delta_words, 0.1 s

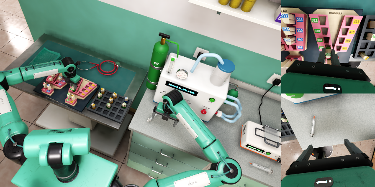R 235 992 543, 0 100 0, 93 0 -37, 110. L -323 1159 856, 0 100 -1, 85 -1 -53, 19. Camera 1248, 9 81 58, 99 -11 0

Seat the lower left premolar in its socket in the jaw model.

R right 0 tipaway 0 L right 2 down 3 away 2 cw 1 close 5
